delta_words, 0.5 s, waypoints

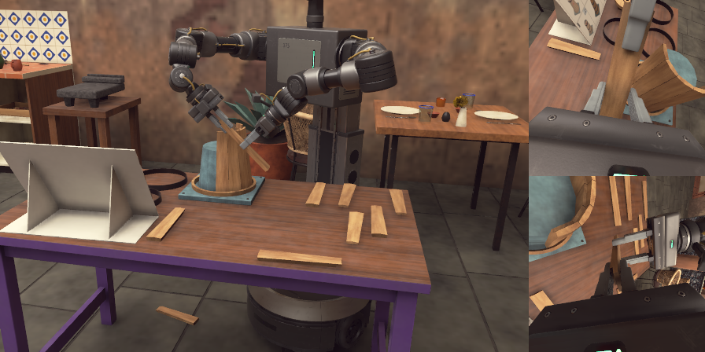R -113 368 1543, 70 71 -9, 70 -71 -9, 13. L -53 418 1535, -70 71 8, 12 0 99, 39. Base. Camera 1380, 1 33 95, 100 -2 0

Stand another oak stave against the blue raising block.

R right 0 close 13 L right 1 up 1 away 1 tipaway 0 open 15 B500500500
